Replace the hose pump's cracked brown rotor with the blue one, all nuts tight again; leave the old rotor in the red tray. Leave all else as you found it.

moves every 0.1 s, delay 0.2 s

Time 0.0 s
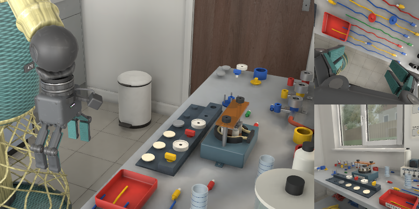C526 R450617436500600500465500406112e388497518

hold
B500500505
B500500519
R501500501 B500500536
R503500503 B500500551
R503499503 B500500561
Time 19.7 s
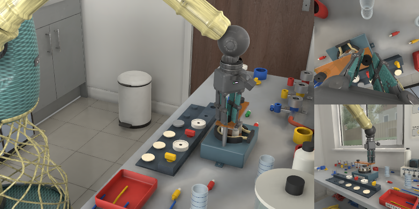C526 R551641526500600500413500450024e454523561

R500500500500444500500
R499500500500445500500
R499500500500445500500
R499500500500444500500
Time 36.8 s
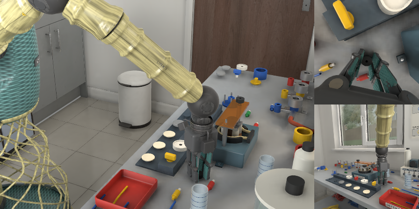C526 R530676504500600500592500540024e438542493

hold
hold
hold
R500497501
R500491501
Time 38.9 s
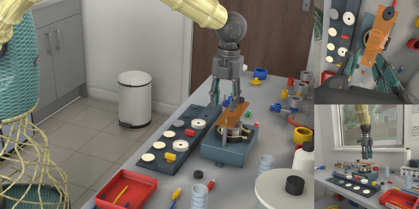C526 R553633538500600500587500451045e447522535

R525501538501520500500
R522506531500520499500
R516509523500518499500
R508509513500514500500
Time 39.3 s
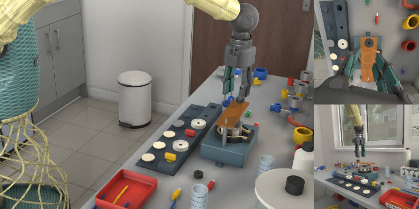C526 R565633555500600500569500427045e456527550

R503507505500509500500
R500504501500504499500
hold
hold
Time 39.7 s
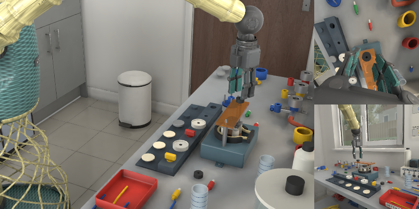C526 R568636560500600500554500416045e458530555

hold
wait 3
R499500499
hold
hold
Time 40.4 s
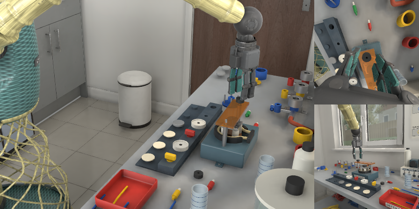C526 R568636560501600500554499416045e458530555

hold
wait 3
R500503501
R501508501501500501500
R500511501
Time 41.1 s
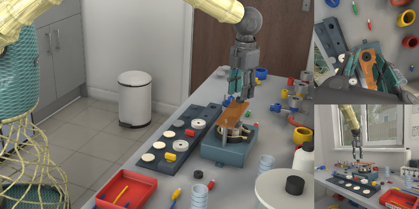C526 R568637559501600500554499416045e458530555

R500512500
R500508501
R500504501500502500492
R500501500500512500500
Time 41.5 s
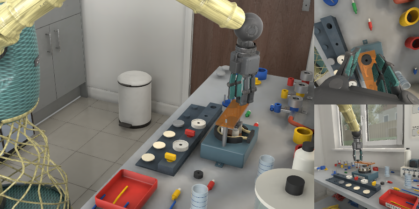C526 R568641559500600501554501416045e459532554

R499500500500525500500
R499499501500538500500
R500499501500546500500
R500499501500542500500
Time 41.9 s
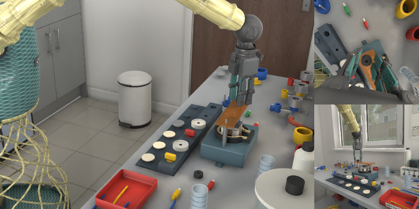C526 R568642559500600501522501403037e460532559

R500500500500532500500
R500500499499518500500
hold
R500499501
